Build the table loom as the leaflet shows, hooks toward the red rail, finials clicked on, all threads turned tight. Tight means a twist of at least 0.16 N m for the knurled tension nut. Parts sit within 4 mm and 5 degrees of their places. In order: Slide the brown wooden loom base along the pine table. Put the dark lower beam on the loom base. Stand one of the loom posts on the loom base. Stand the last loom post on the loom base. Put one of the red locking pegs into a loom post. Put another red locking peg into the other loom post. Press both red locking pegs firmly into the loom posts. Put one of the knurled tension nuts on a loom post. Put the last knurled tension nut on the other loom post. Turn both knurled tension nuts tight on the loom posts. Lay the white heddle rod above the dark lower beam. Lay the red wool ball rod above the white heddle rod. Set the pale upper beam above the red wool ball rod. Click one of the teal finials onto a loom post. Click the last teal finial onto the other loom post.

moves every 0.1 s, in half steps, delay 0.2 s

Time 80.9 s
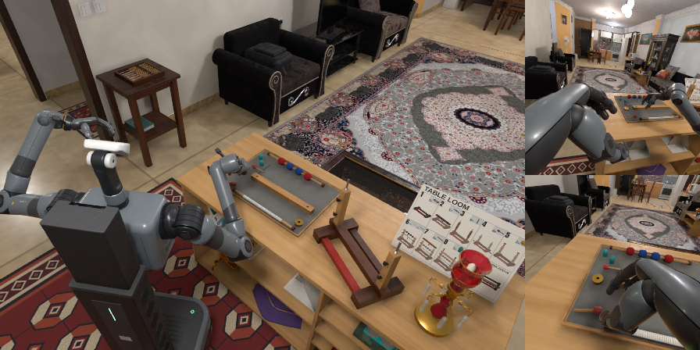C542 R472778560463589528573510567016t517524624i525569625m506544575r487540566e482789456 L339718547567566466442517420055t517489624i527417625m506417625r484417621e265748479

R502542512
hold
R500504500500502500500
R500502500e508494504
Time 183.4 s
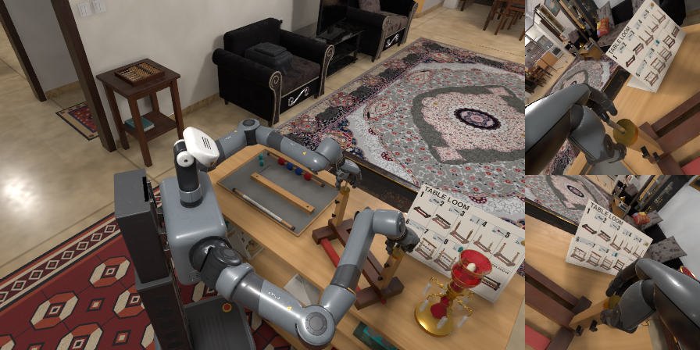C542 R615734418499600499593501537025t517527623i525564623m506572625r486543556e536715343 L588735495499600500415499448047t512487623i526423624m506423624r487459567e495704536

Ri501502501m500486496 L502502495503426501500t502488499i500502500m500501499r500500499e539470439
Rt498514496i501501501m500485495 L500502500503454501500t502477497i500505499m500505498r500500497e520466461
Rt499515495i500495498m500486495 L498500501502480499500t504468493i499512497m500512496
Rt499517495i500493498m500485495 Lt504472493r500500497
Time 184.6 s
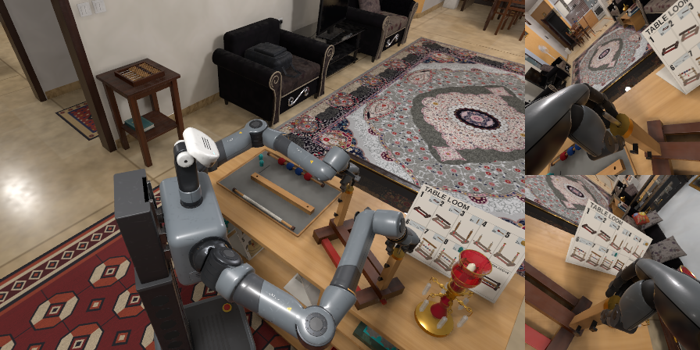C542 R615734418499600499593501537024t517526623i525563623m506572624r486543556e536715343 L588735494499600501420500439020t516471622i526428624m506441620r487459558e496701534

Lt504483495i498521495m500504499r500499499
Lt504483494i499513497m500505499
R499502498 Li499512497m500504500
Lt504488496i499510497m500505499
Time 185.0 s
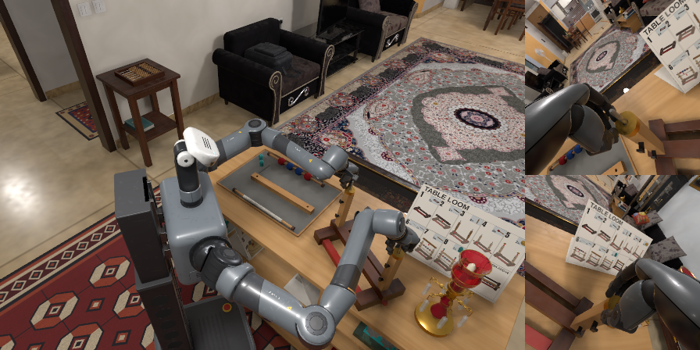C542 R616734417499600499593501537024t517526623i525562623m506572625r486543556e536715343 L588735494499600501430501428000t516456618i525440623m506445620r486458557e499700532

Rt499516495i500499500m500486495 Lt501498500i499507498m500503500
Ri500501500 Lt500503503i500504500m500500501
R497502503t500514496i500502500m500487495 L499502496500504500500t500508504i500502500m500498502
L498502494500516500500t500509504i500502500
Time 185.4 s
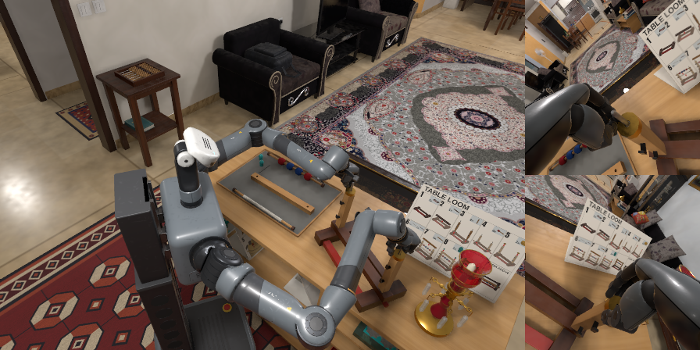C542 R616734417499600499593501536024t516526623i525562623m506572625r486543556e536715343 L588735494499600501430501428000t517452618i525441623m506446621r486458557e499700531

Ri500498500m500486496 L497504492498528501500t500509504m500499502
Rt501517495i500496499m500485495 L499506492498532501500t500509503i500501500m500499501r500500502
Rm500484495 L498506490500528500500t500508503m500499501r500501503
L498504490500516500500i500501500r500501504
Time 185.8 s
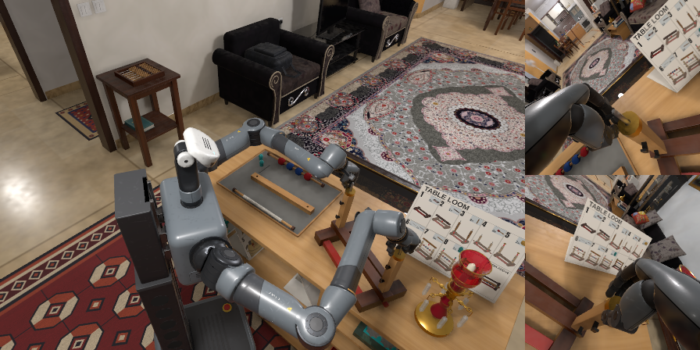C542 R616734417499600499593501536024t516526623i525561623m506572624r486543556e536715343 L588735494500600501419500441000t516459621i525441624m506444624r486458557e496701535

R498502501i500500501 L500504487498506501500t500509501i500497500m500493500r500501504
Lt500509501i501494500m500491501r500501504
Rt501516496m500485495
Rt501514497i500501500m500486496 Lr500501505
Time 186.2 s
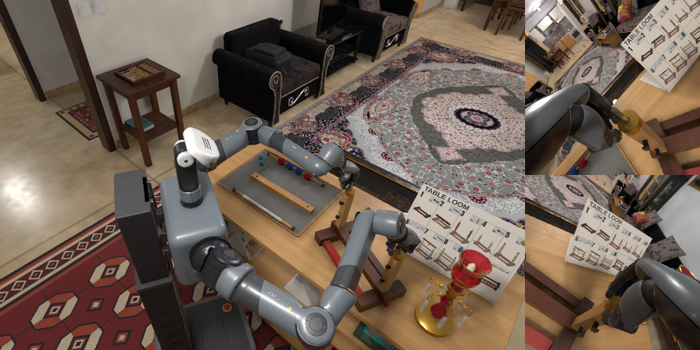C542 R616734417499600499593501537023t516527623i525561623m506572624r486543556e536715343 L588735494500600501416501446013t517468623i525438624m506438624r487459562e495701536

Rt501509498m500491498 Lt500503500i500498500m500498500
R499502503t500502500i500500499m500498500 Lt501502500i500499500
Rt499500500i500501500m500501500
Rt500499500m500501500
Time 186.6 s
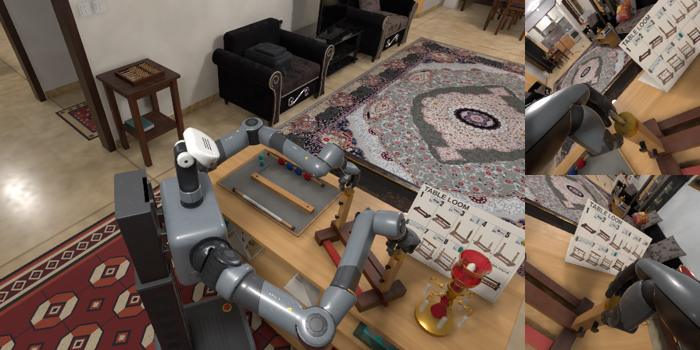C542 R616734417499600499593501537025t516526623i525562623m506573625r486543556e536715343 L588735493500600501415500447023t516473623i525432625m506434625r487460567e495701536

Rt500499500i500502501m500502500
Rt500498499i500503500m500502499 L498502501t501501500i500501500
R500502500t500493500i501511501m500506500r500499503
Rt501491500i501513501m500507500r500499505 Lt501500500
Ri501511501m500505500r500499505 Li500502500
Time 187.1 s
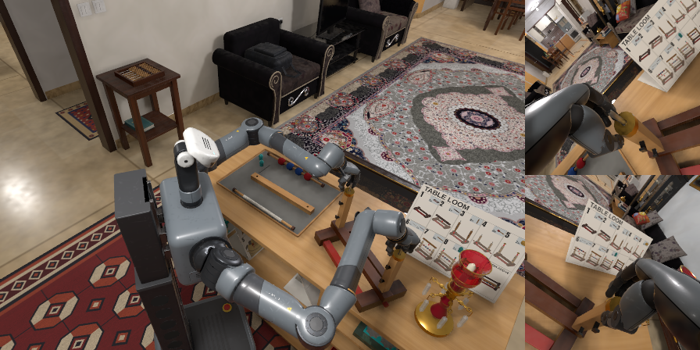C542 R615734417499600499593501537029t515524623i525564623m506576625r486543556e536715343 L588735493500600501415500447024t517474623i525432625m506434625r487460567e495701536

Ri501506500m500501500r500499505 Lt500499500
Rt501504500i500498500m500498500r500498506
R499502498500510500500t500507500i499494500m500492500
R501502497500524500500t500506500i499490500m500488500
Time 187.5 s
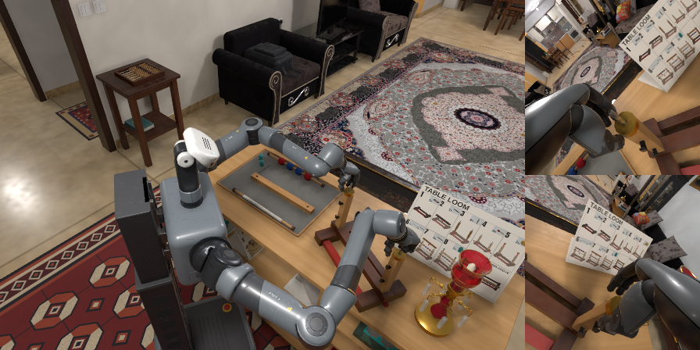C542 R616734418499600499593501537046t516516623i526577624m506581625r487541562e536715343 L588735493500600501415500447024t517474623i525433625m506434625r487460567e495701536

R501500497500532500500t500504500i500496500m500488500
R501500497499532498500t500503500i500496500m500501500 Li500502499
R501502497499520498500t500503500
Rt501506499i500496499m500495498 Lt500499500
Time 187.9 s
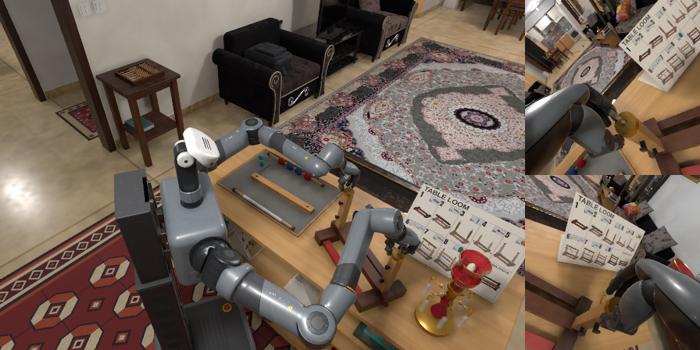C542 R616734417499600499598501520031t517522624i525568625m506571625r487540566e537715345 L588735493500600501415500447023t517474623i525433625m506434625r487460567e495701536

Rt502516496i499492498m500486497r500500498
Rt502522493i499489497m500483495r500500497 Li500501500
Rt501515496i500494499m500489497
Rt499507498i500500501m500492498r500500498 Lt500499500
